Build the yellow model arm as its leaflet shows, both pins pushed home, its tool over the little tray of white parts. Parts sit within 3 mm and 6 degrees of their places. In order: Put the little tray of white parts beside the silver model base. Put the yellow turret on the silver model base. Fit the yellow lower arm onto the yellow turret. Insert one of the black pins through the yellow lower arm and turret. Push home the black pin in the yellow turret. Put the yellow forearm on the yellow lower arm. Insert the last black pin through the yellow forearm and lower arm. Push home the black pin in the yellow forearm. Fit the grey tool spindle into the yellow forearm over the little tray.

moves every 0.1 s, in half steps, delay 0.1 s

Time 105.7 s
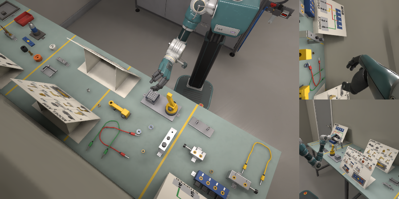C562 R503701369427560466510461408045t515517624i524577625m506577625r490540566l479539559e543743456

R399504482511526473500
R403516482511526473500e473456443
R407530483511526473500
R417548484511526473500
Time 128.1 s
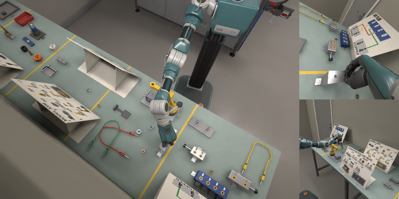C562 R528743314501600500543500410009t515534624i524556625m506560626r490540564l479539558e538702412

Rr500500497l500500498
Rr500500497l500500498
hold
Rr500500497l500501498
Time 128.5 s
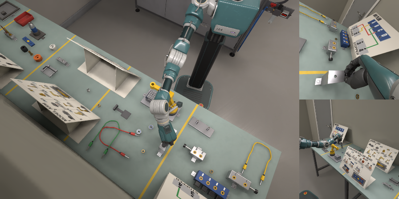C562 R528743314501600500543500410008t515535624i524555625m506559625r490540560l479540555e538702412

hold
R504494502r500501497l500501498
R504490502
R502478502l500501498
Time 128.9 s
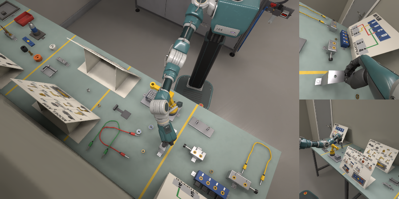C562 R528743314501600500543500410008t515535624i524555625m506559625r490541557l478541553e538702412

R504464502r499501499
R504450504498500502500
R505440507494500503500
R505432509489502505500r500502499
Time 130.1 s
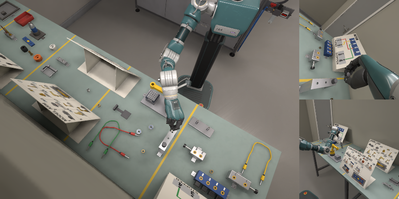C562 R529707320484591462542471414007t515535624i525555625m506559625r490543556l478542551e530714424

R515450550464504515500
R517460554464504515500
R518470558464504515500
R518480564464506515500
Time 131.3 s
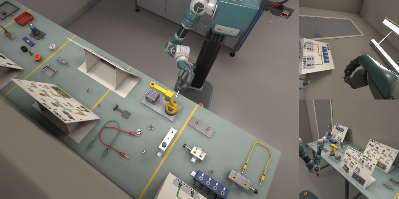C562 R539694363455532417550431447007t515535624i525555625m506559625r490543556l478542551e542747473

R525548593476508516500
R522566581479508514500
R517582568483508512500
R515596552485506511500
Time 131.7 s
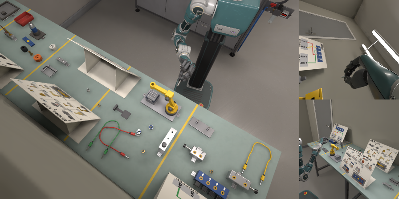C562 R543703382448513415554428456007t515535624i525555625m506559625r490543556l478542551e555749503

R510602537489506511500
R506596521491504509500
R499580506493504507500e511492515
R493558493496504504500e498500498
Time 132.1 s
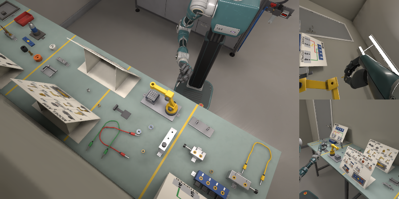C562 R544722389445502417558429460007t515535624i525555625m506559625r490543556l478542551e565744519

R489536487e493506487
R490516483e491508485
R493506485e491506485
R495502491e495502491
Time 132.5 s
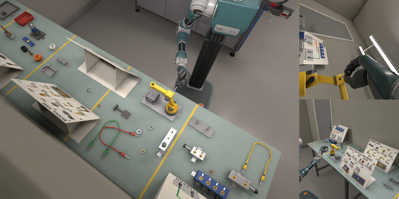C562 R542728386444500417558429460007t516535624i525555625m506559625r490543556l478542551e565745518

R500500496
R502498500500500502500
hold
R502500500
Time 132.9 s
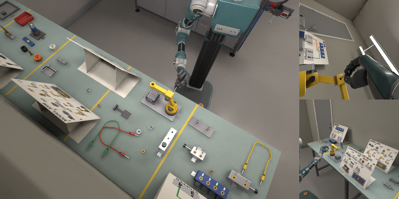C562 R542728386444500417558429460007t516535624i525555625m506559625r490543556l478542551e564745516

hold
hold
R502500498
R502500496
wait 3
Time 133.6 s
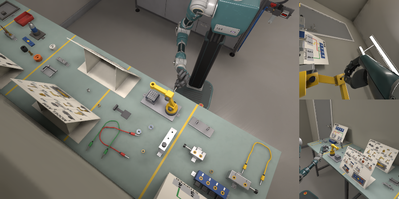C562 R542729385444500417559429460007t516535624i525555625m506559625r490543556l478542551e564746516

R500500500
R496500498
R492500495
R492500495
R494500497
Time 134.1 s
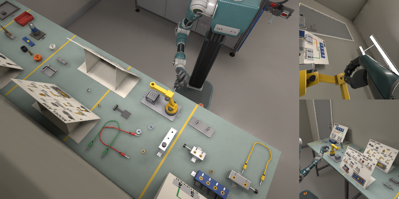C562 R540729385444500417559429460007t516535624i525555625m506559625r490543556l478542551e563746515

R494498497498498502500
R494498495
R495500491
R495500489t503524490i496488495m500487493
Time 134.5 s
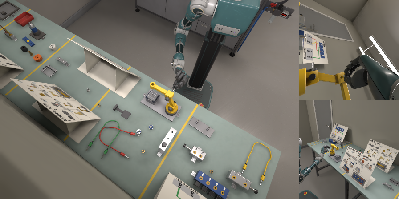C562 R539728384444499417559429461007t516535624i525555625m506559625r490543556l478542551e561746515

R495500489
R495500491
R497500492
R497498492
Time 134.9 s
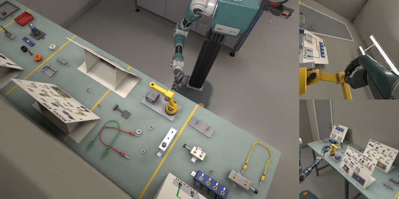C562 R537729382444499417559429461008t515535624i523556625m506559625r490543556l478542551e560746512

R495498489
R495500489
R495500489
R497500490
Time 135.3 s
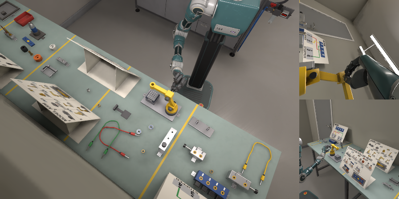C562 R536729380444499417559429461008t515535624i523556625m506559625r490543556l478542551e559747510

R495500489
R495500489
R495500491
R497500492
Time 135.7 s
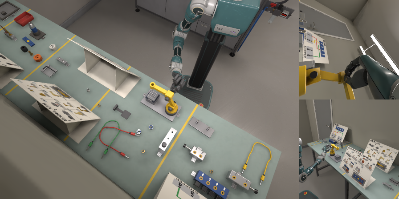C562 R535728378444499417559429461008t515535624i523556625m506559625r490543556l478542551e557747508

R497500492
R497500492
hold
hold
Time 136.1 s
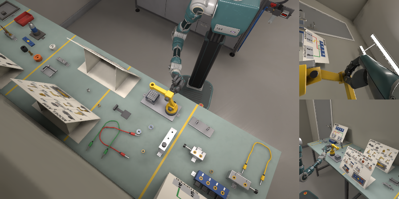C562 R534728376444499417559429462008t515535624i523556625m506560625r490543556l478542551e556748507

hold
Rt503518494i498491497m499490496
Rt501506498i499497499m500496499
Rt500499500i500501500m500501500
Rt500499500
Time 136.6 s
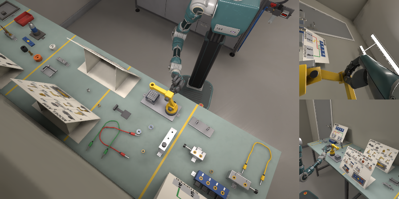C562 R534729376444499417559429461008t515535624i524556626m506560625r490543556l478542551e556748506

Rt500499500i500502500m500502500
Rt500498500i500502500m500502500
Rt500495500i500507500m500505500r500499501l500499501
Rt500491500i500511500m500509500r500499502l500500503
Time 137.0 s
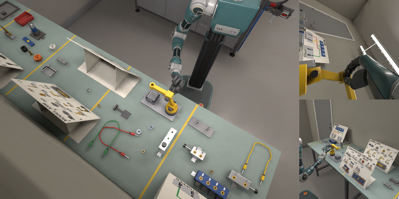C562 R534729376444499417559429461014t515532625i524559626m506563626r490543556l478542551e556748506

Rt500493500i500509500m500506500r500498506l500499503
Rm500502500r500499504l501498506
Rt500499500r500499506
Rr500499505l500500503
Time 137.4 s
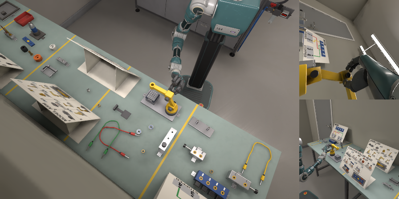C562 R534729376444499417559429461030t515524625i524569626m506570626r490541561l478540555e556748506

R504498502r500499503l500500502
R511498509r500500502
R518496518r500500501
R523490516
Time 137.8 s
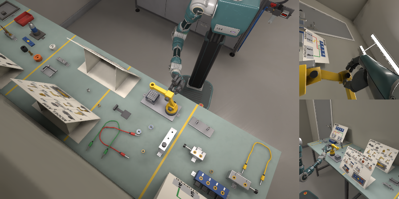C562 R534728376444499417559429461031t515524625i524569626m506569626r490540565l478539559e557748507

R523484508
R520480498
R517480492
R509484489
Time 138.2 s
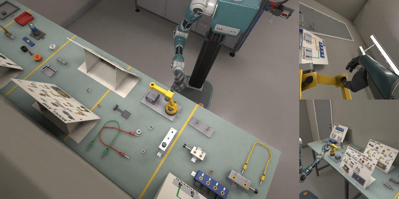C562 R538726378444499417559429461031t515524625i524569626m506569626r490540566l478539559e560748509

R503494490
R497498490
R493500487
hold
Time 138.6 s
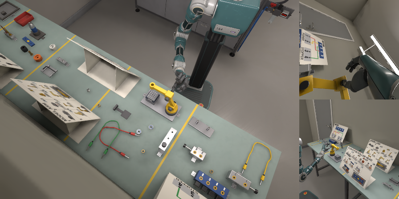C562 R539724376444499417559429461031t515524625i524569626m506569626r490540566l478539559e560748506

hold
Rt501500500
hold
hold
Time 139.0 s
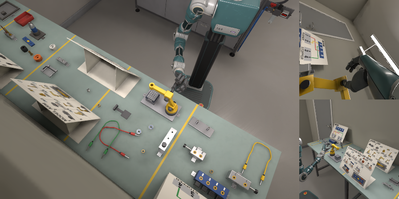C562 R538724375444499417559429461030t514524624i524569626m506569626r490540566l478539559e559749505

Rt502500500
R504500502t502494500i500505500m500505500
R509500509t502489500i500508500m500508500
R514494517t501489500
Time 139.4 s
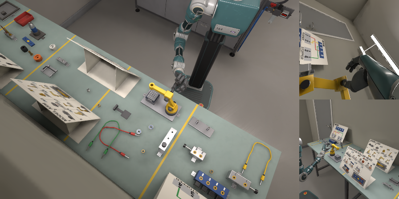C562 R538724375444499417559429461032t515524624i524571626m506570626r490540566l478539559e559749506

R520484524t500494500
R520466526t499500500
R520448524502500498500t499502500
R515428512504498498500
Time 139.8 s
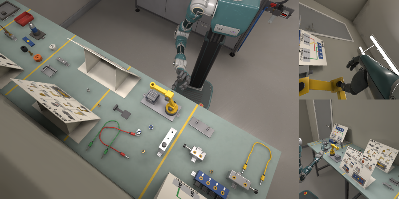C562 R541721379444499417559429461048t516514624i524577626m506577626r490540566l478539559e561748509

R507410495504498498500
R498398480504498498500
R493394469506500497500
R492398459508500497500
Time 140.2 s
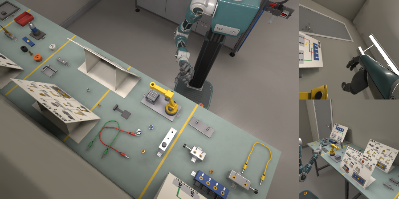C562 R542704379445502416559430460046t515516624i524577626m506577626r490540566l478539559e559749505

R489406449508500497500
R486420436513498495500e453494365
R481434424517498494500
R480450414519498494500
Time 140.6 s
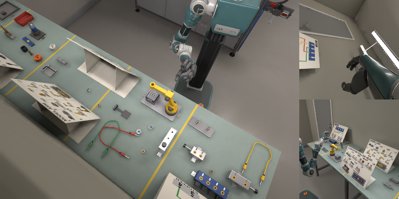C562 R539686368446510417557431455046t515516624i524577626m506577626r490540566l478539559e550750481

R477464405523498492500
R476478401527498491500
R474486399531498491500
R476496399533498489500e472436397
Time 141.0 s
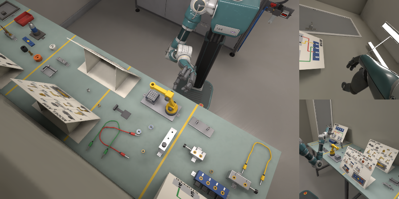C562 R534678349448526419554436445046t515516624i524577626m506577626r490540566l478539559e541742454

R477500405535498489500e481434404
R481508412535498489500e484432414
R482516418537500490500
R483530426537500488500
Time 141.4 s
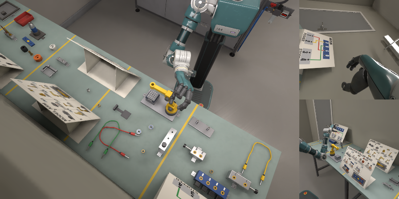C562 R529679330451548427550447432046t515516624i524577626m506577626r490540566l478539559e536728434

R486542434537498488500e478436454
R488560443537498488500e473442467
R485574448537500488500
R488586455537500488500
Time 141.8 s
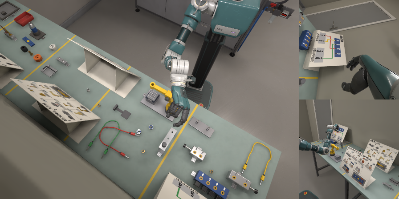C562 R526688316456569442547463420046t515516624i524577626m506577626r490540566l478539559e532715424

R494592459535498489500e501462474
R495596465535498489500e496460478
R493600473535500489500e501460474
R494592479533500489500
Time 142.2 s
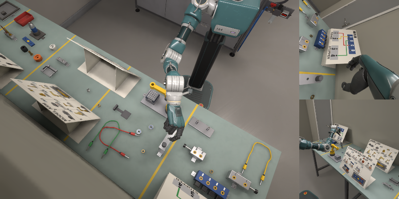C562 R524707308463585462545481413046t515516624i524577626m506577626r490540566l478539559e532707418

R497580486529500491500
R499560490521500494500
R503542494515500495500
R502522498508500497500
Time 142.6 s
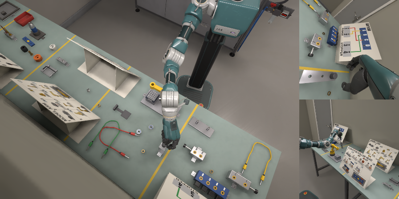C562 R523724305469593481545497411046t515516624i524577626m506577626r490540566l478539559e535701413

hold
R502500502
R502498502
hold
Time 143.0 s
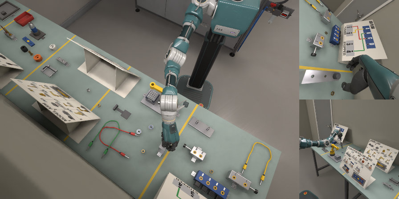C562 R523727305470594485545499411046t515516624i524577626m506577626r490540566l478539559e536699411

hold
hold
R504498504
hold
R504498504
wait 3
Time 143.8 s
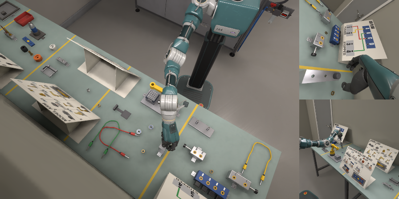C562 R523727305470594485545499410046t515516624i524577626m506577626r490540566l478539559e536699412

R502510502
R502524502
R502544502
R502552502500502500500
R502550500
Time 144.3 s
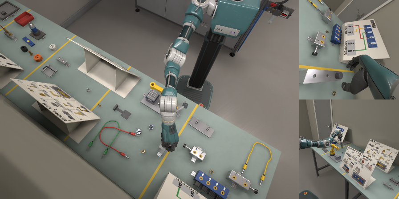C562 R522732305470594485545499410046t515516624i524577626m506577626r490540566l478539559e536701412

R502538500
R502524502
R504512502
hold
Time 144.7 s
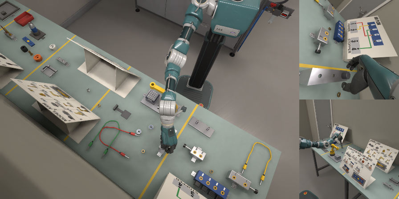C562 R522740305470594485544499410046t515516624i524577626m506577626r490540566l478539559e538703413

R504500502
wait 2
R502500504t500506500i500494500m500494500
R500504504t500511500i500488500m500488500
Rt500512500i500487500m500487500
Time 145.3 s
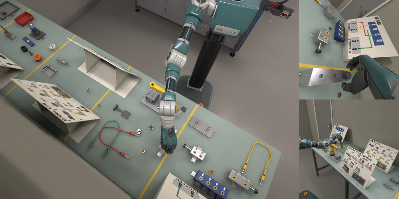C562 R522741305470594485544499410044t515517624i524576626m506576626r490540566l478539559e538703413

Rt500511500i500487500m500487500
Rt500510500i500493500m500494500
Rt500504500m500498499
Rt500507497i499496498m500495497r500500499
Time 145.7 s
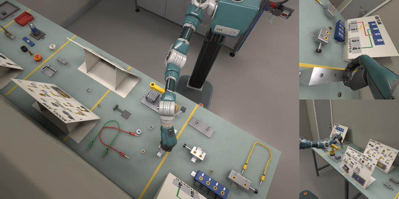C562 R522742305470594485544499410018t515529625i524562626m506563627r490540566l478539559e538704413

Rt501514495i498492497m500491496r500500497l501500497
hold
Rr500500497
Rr500500497l501501498
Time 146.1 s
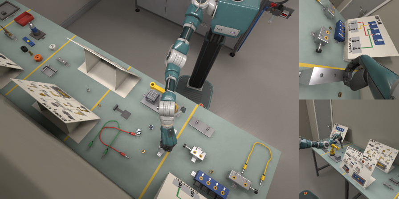C562 R522742305470594485544499410017t516530624i524561626m506562625r490540563l479539557e538704413

Rl501501498
Rr500500497l500501498
R502494502
R502488502r500501497l500500498
R504478502
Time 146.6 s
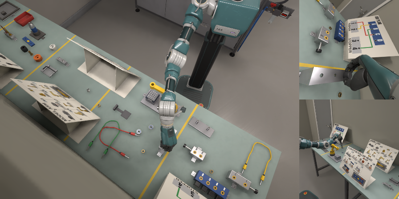C562 R522742305470594485544499410017t516530624i524561626m507562626r490540559l479540554e538704413

R504466504r500501498l500501498
R504450504
R502436502
R504428502i499494498m499493497r499501499l500501499
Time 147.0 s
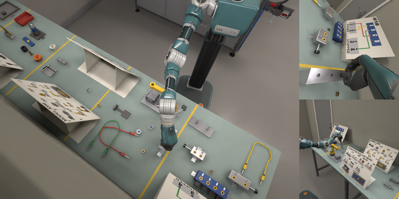C562 R522736305470594485544499410017t516530624i523561626m507562625r490541557l478541552e537702413

R504424504
R505420509
R507416515
R510410523
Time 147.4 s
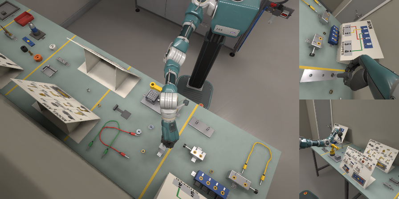C562 R522721305470594485544499410016t516530624i523561625m506562625r490542556l478542551e535697411

R509406533
R510404543
R509406553t501515495i499493497m500492496r500501500
R510406563t501517494i499492497m500491496
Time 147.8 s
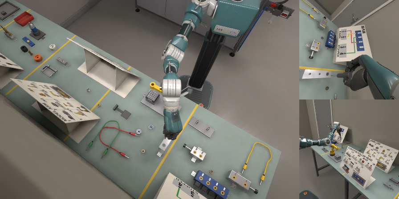C562 R523702311470594484544499410016t516530624i523561625m506562625r490542556l478542551e532693411

R507412571t501519493i499491497m500490496
R506422579
R503434589
R503448597502498500500
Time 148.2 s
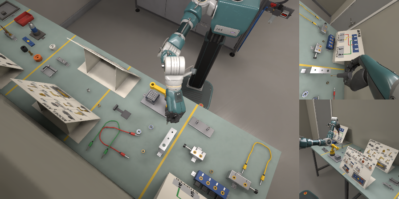C562 R524685325470594484544499410016t516530624i524560625m506562625r490543556l478542551e527691414

R498464604
R493476608e445512551
R489486611502500500500e423502573
R485492613e411492592
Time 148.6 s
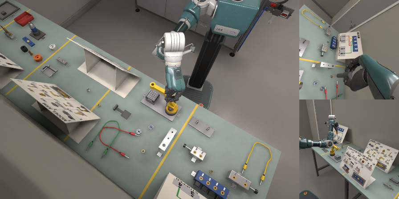C562 R523676345470594484545499410015t516531624i524560625m506562625r490543556l478542551e519694421

R483500613e411486604
R479506610e414482620
R473514606e423478629
R467524593502498498500e441492627
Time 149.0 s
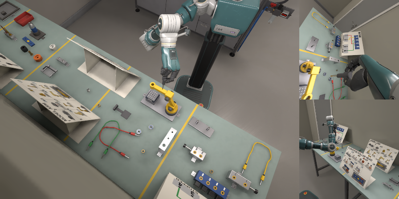C562 R519675367469594484544499410015t516531624i524560625m506562625r490543556l478542551e501692442

R460534576e465510609
R461544552
R467550531t500512497i498495499m500492497
R475550514
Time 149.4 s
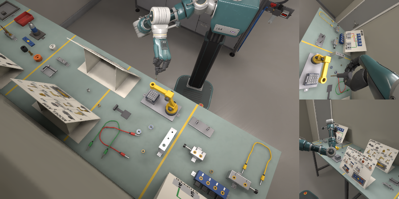C562 R511682383470594484545499411015t516531623i524560625m506562626r490543556l478542551e493693464

R486542503i499494498
R494530497502500502500
R500518498
R502510500
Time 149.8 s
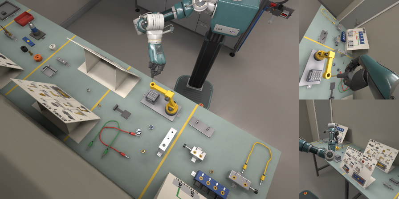C562 R507691385470594485545500411016t515530624i524560625m506562626r490543556l478542551e492696472

hold
hold
hold
hold
